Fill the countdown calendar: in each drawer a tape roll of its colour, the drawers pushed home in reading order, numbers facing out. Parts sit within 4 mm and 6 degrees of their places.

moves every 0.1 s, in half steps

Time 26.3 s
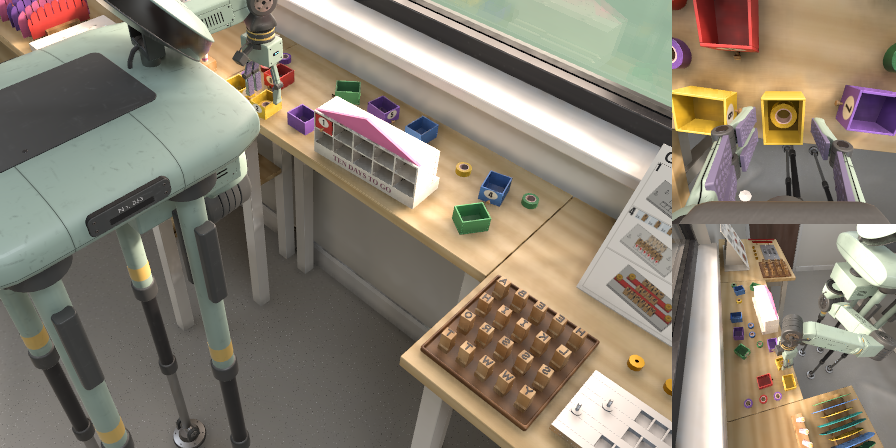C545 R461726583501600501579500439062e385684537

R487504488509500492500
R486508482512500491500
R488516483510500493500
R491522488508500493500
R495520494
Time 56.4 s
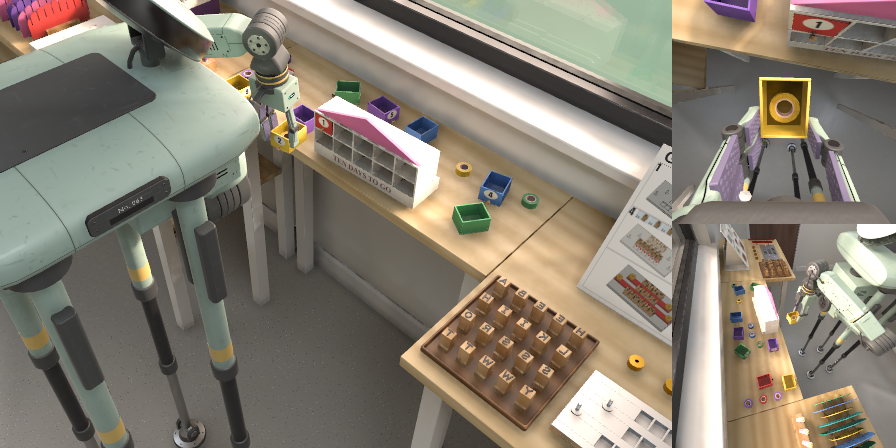C545 R476711522506599509582500443049e388677536

R504492508472500517500
R506494509468500519500
R506494509467500520500e536488525
R506494509468500519500e538490523
R504496508478500513500e528496519
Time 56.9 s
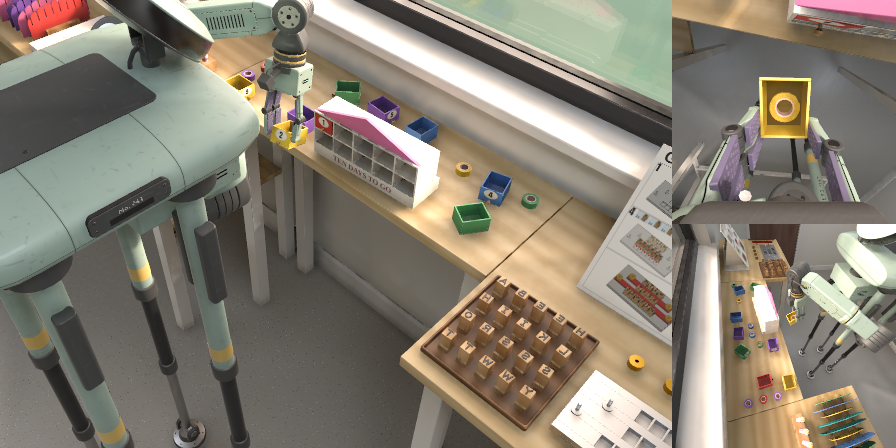C545 R477709524490598483583498444049e396672541

R500500500503500500500e498498499
R496502492524500485500e473502480
R493504490532500481500e460504470
R494506491533500480500e460508470
R496506492533500480500e463512472
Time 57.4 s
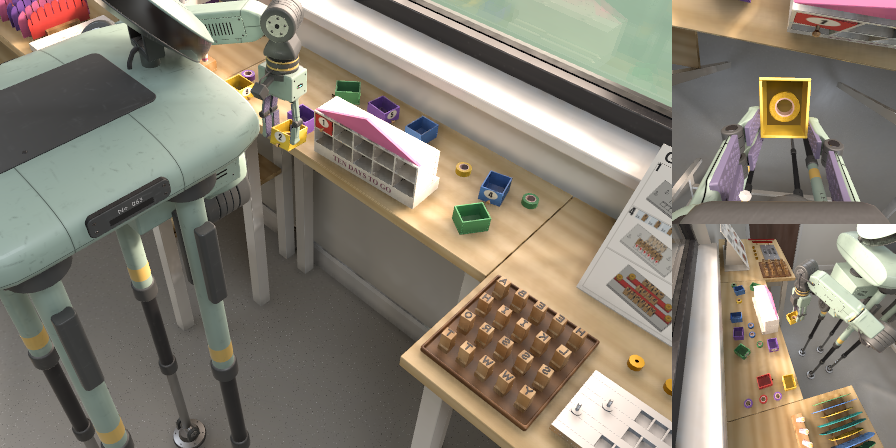C545 R476710523499600497582499443049e390673537

R496506492528500483500e468512476
R496504495517500490500
R500502497
R510500493501500498500
R522500487
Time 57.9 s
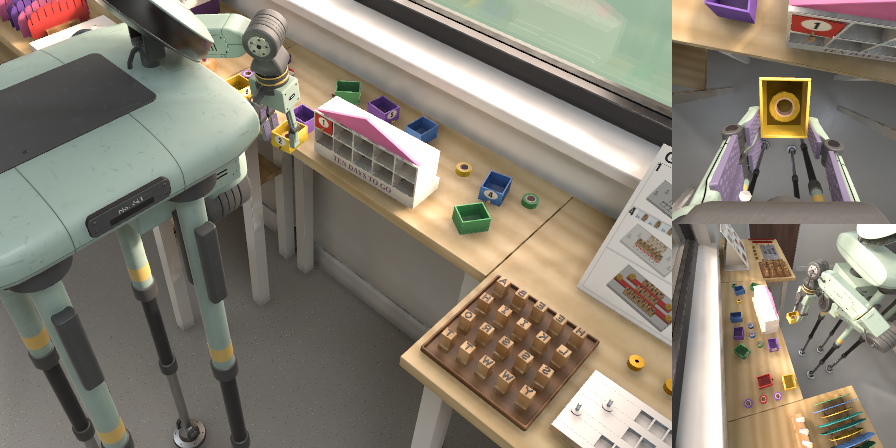C545 R476711522508599511582500443049e387674534

R542502477501500498500e544474528
R557504470502498497500e565466536
R564506471506498495500e579472544
R564506478510498493500e576476539
R550504493512500491500e559492532
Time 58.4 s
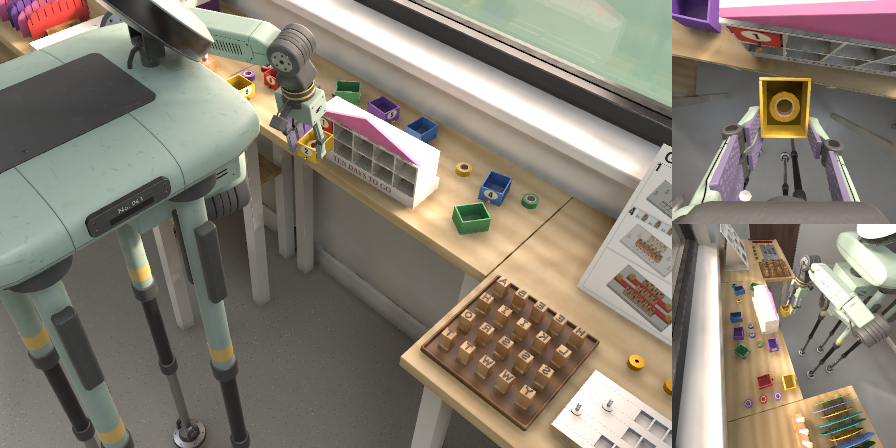C545 R491712515511598517583500444049e404666543

R535504504512500491500e538506526
R520502507508500493500e519508514
R510500507504500495500
R504500505502500497500
hold
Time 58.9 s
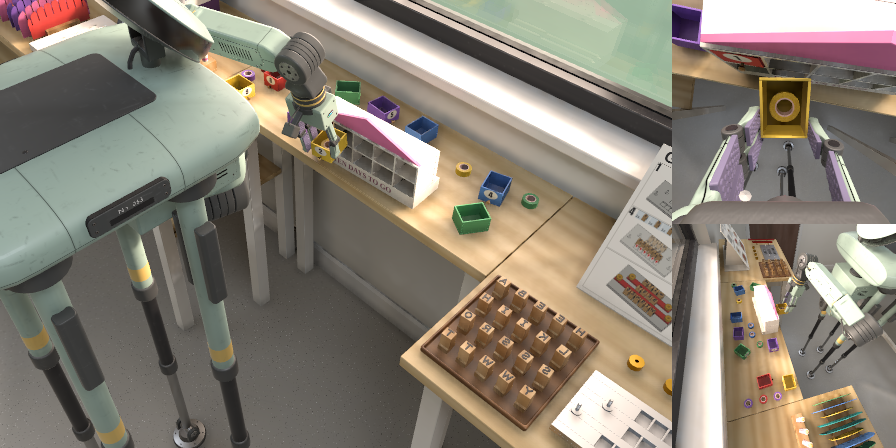C545 R497713516516596523583500444049e410667546

hold
R503502502501500498500
R508504503
R511506506
R511506506
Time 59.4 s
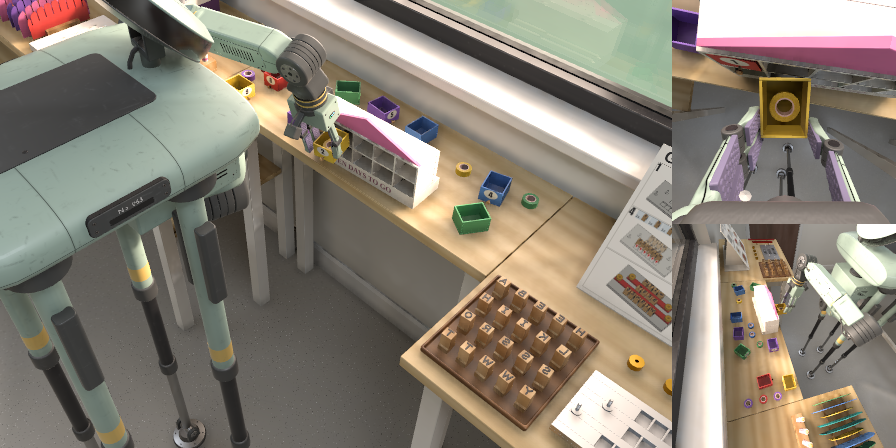C545 R498713516517596524583499444049e410667547

R511506506e513504510
R511504508e518514516
R510500513496506502500
R507494520491512506500
R511490526488516509500
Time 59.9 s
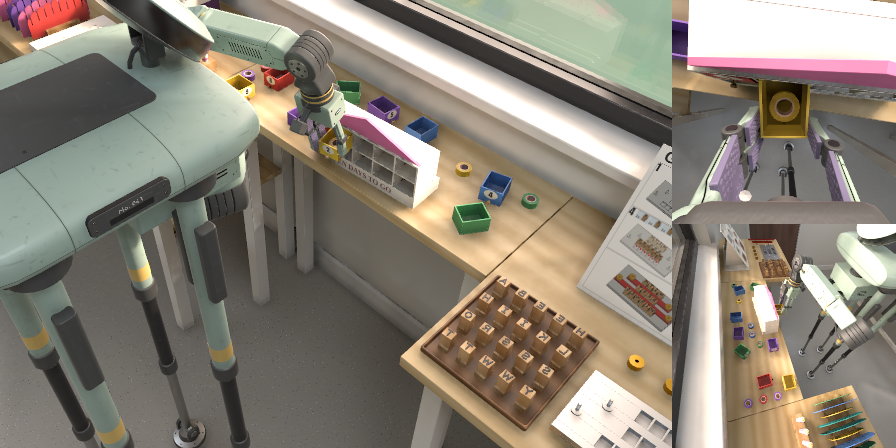C545 R501714520516597520581499441049e413671550

R514490528490514510500
R510494520492508507500
R504498508
R502498501500502500500
R502498501
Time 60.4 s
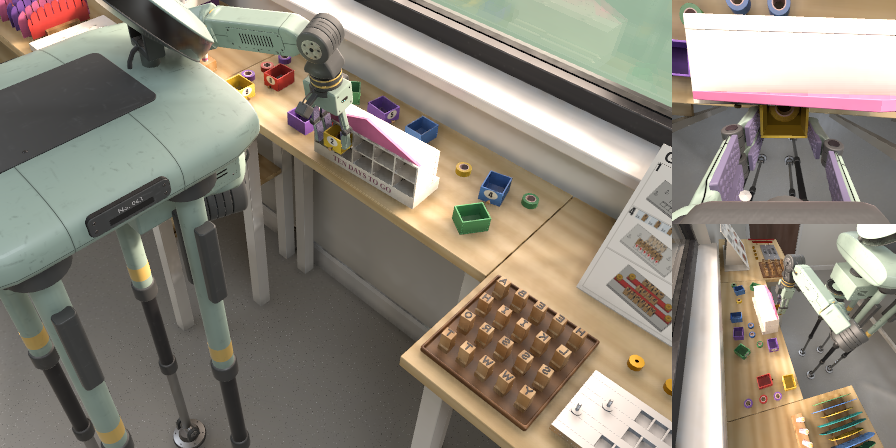C545 R503712524512598513576499435049e416673553

hold
R500500500
R500500500500500500508
hold
hold
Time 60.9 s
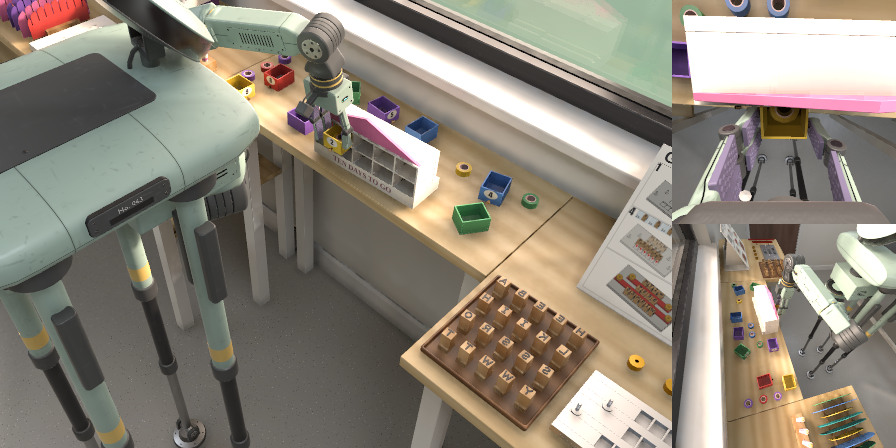C545 R503712524512598513576499435056e416674553

hold
R497500498
R490500487
R480500477
R473500470502500501500
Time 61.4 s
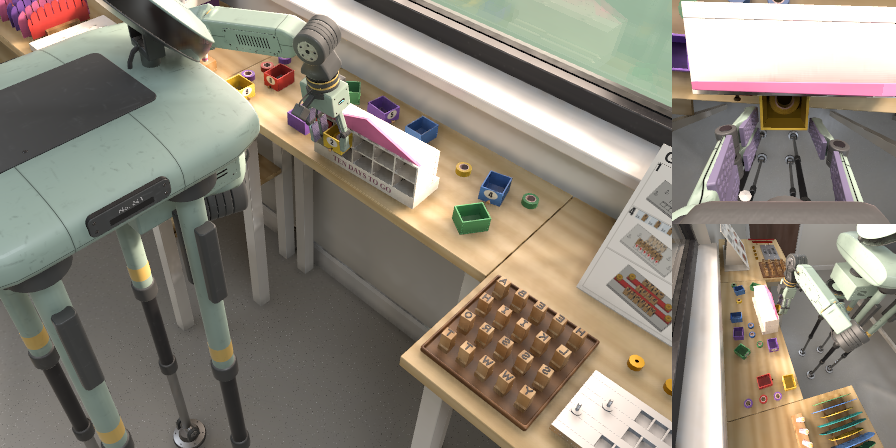C545 R501712522512598513576499435057e415674552

R470500463
R485500466
R502500474500502500500
R516500485
R525502496e523480500
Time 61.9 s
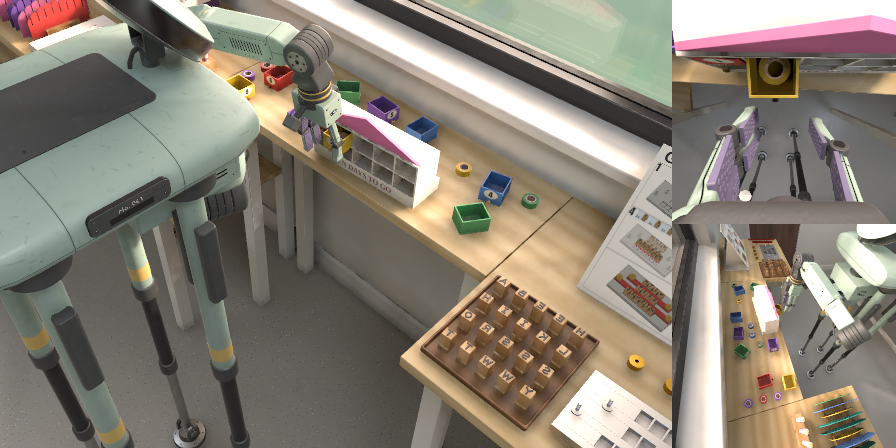C545 R499712514512598514575500434057e416671551

R529500512
R528500523
R526500529
R524500528
R519500522
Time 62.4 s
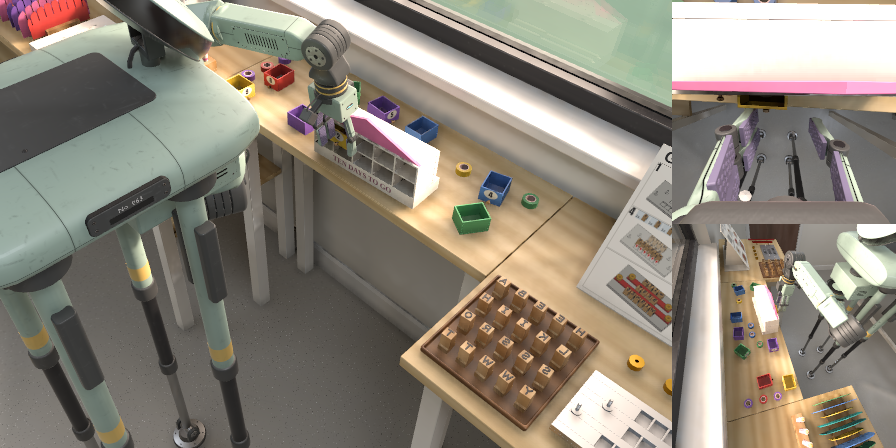C545 R506712520511598513575500434057e420669553

R512500514
hold
R502500501
hold
hold
R494498491500498500500
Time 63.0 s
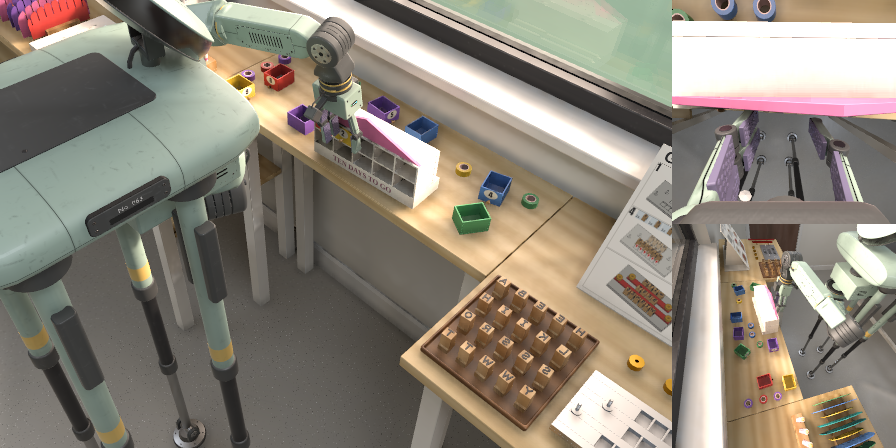C545 R508712521512598514575500434057e421670553

R493496480500496500500
R504484468499488502500e522476494
R521470456497480500495e554474501
R549456452496468502500e596470505
R575448456496458502500e626466499
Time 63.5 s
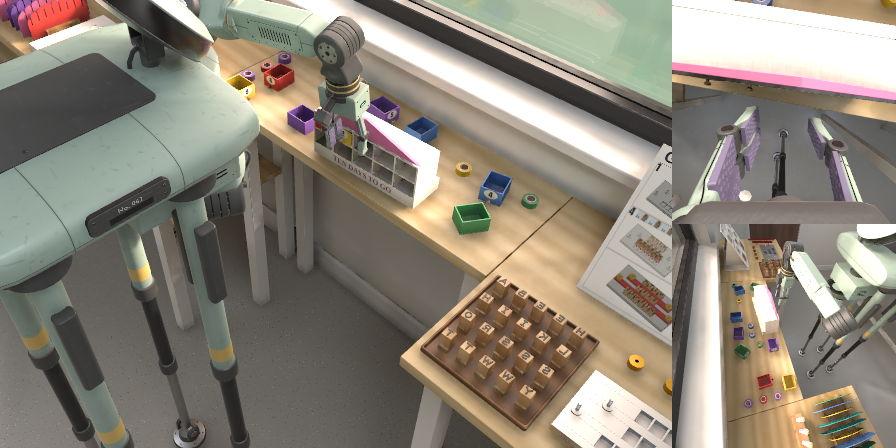C545 R512706512509599514585500447053e433664553

R596450462496450502500e645478496
R603462470496446502500e643492490
R612482477494442501500e631496478
R616502485493442500500e620510477
R620518490494442498500e608512473
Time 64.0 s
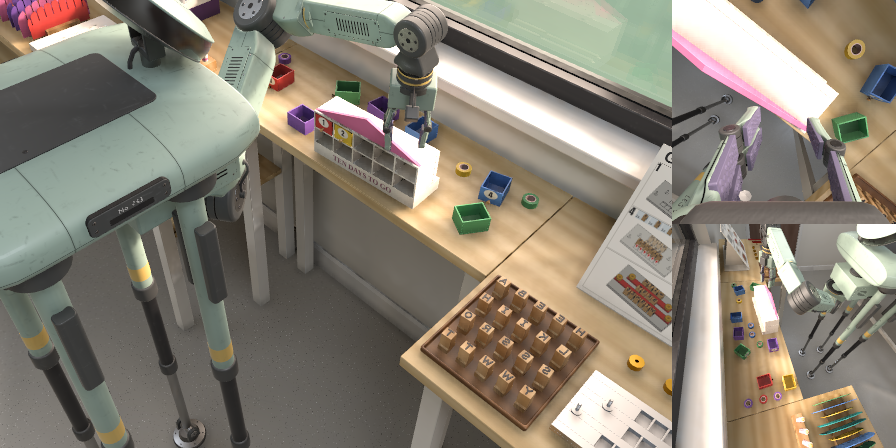C545 R541698504500599511600501496052e471661548

R622532497495440496500e594506465
R622540501495440496500
R616542505495444496500
R618548506496444495500
R618552506498444493500
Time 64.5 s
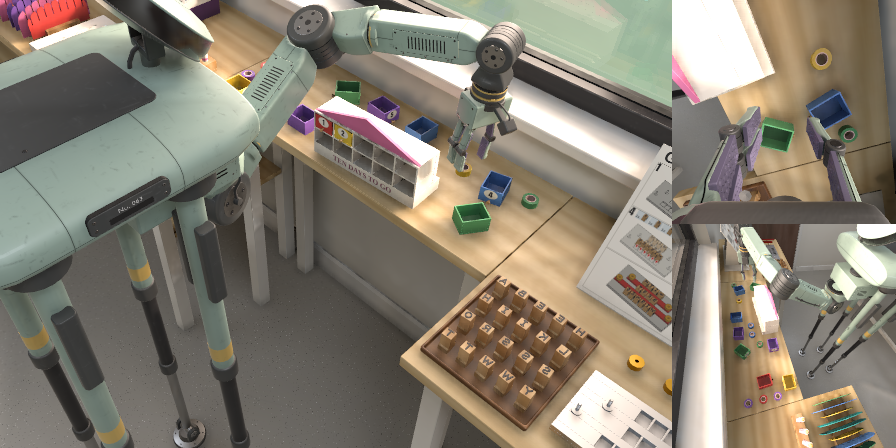C545 R574708503496600505587501550052e496664537

R618552506498442493500
R616552505498444493500
R603548502498450493500
R589542502498456493500
R562530501499470494500
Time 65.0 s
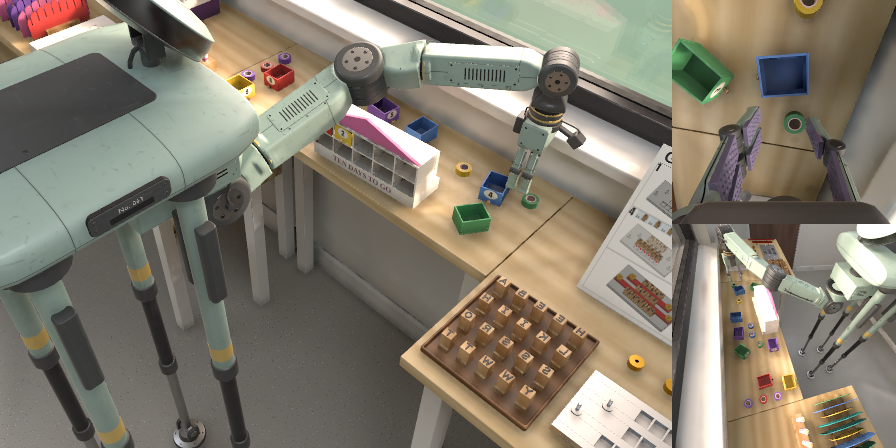C545 R603720503498600500552501585052e517675520

R537520500501482496500
R518510503
hold
hold
hold
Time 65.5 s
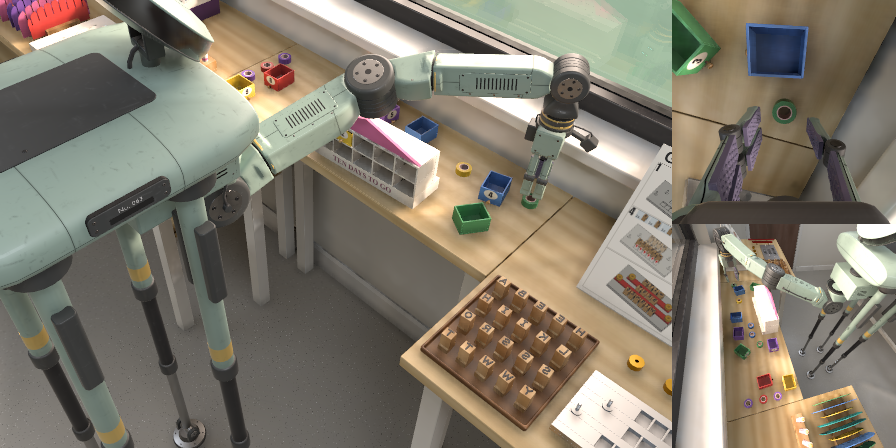C545 R608723503500600500545500589052e520677517

hold
Re497490498
Re495480494
R501500498e496476489
Re494478488
